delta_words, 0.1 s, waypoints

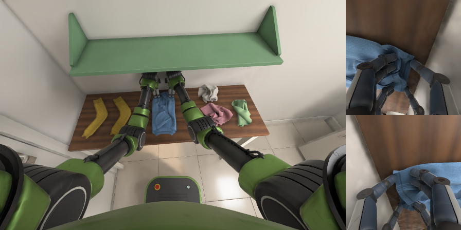R -14 713 625, -6 100 -2, 5 -2 -100, 28, tips 0 -23 145, 12 22 146, -12 22 147. L -113 711 617, 8 100 -1, -12 1 99, 28, tips 0 23 145, 12 -22 146, -12 -22 146. Base. Camera 1531, 0 85 52, 100 0 0

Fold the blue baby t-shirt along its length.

R down 2 near 2 tipaway 0 close 4t500504500i500497500m500496500 L down 4 near 2 tipaway 0 close 3t500496500i500503501m500503501 B500500500
